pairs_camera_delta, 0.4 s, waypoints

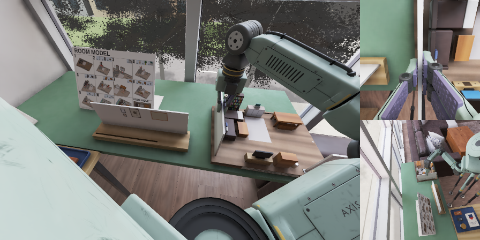R 162 -46 532, 0 67 74, 99 12 -11, 5. Base. Head 34 48. Camera 514, 0 -67 -74

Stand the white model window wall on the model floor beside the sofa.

position x=+0 y=+4 z=+3 rotation rx=+0.5 ry=+0.0 rz=+0.0 grip=-5 | head pan=-0.2 tilt=+0.0
